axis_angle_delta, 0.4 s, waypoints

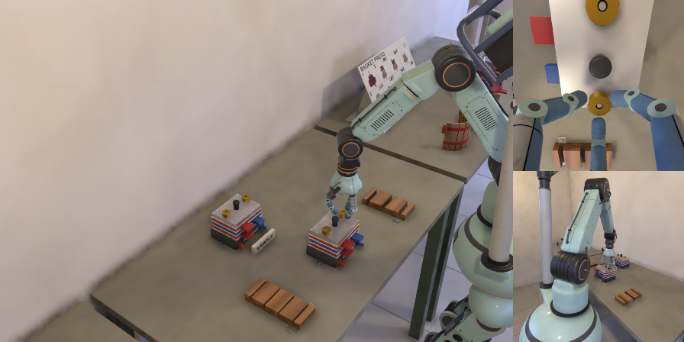R 386 258 126, 0 0 -100, 88 -47 0, 32, tips 0 -24 147, 21 12 146, -21 12 146. Base. Camera -301 1522 1269, 52 -63 -57, -78 -62 -2

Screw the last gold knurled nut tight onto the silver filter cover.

position: 0.0 0.0 -0.7; rotation: 0.00 0.00 1.00 23.3; gripper: 3.2; thumb: 0.0 0.0 0.0; index: 0.0 0.0 0.0; middle: 0.0 0.0 0.0
base: 0.0 0.0 0.0
